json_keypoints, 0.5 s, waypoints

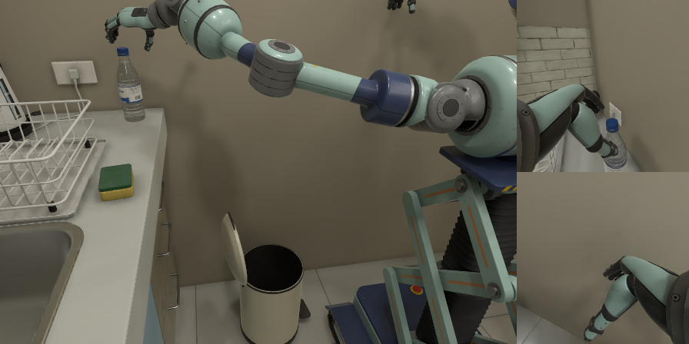R 495 85 1217, 0 0 -100, 100 0 0, 96, tips 15 -12 123, 21 106 124, 4 106 125, -13 107 122. L 488 885 1142, 57 30 -77, -6 -91 -41, 72, tips 15 -3 125, 21 -91 126, 4 -90 125, -12 -91 122. Camera -562 716 1318, 84 -15 -51, -18 -98 1
{"right": {"points": [495.3, 85.2, 1337.2, 437.3, 85.1, 1217.2, 553.3, 84.9, 1217.2], "thumb": [14.9, -12.0, 123.1], "index": [21.1, 105.6, 124.2], "middle": [3.9, 106.3, 125.3], "ring": [-12.6, 106.7, 121.6]}, "left": {"points": [419.6, 848.2, 1234.2, 484.9, 842.6, 1123.6, 490.5, 926.6, 1161.1], "thumb": [15.1, -3.4, 124.6], "index": [21.0, -90.5, 125.8], "middle": [4.1, -90.4, 125.3], "ring": [-12.4, -90.9, 121.5]}}

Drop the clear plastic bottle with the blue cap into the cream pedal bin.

{"right": {"points": [495.2, 84.6, 1337.1, 437.3, 84.7, 1217.1, 553.3, 84.5, 1217.1]}, "left": {"points": [420.0, 858.6, 1231.5, 488.6, 857.9, 1122.8, 488.7, 941.4, 1161.3], "thumb": [15.3, -3.1, 124.6], "index": [21.0, -90.0, 125.8], "ring": [-12.5, -91.1, 121.6]}}
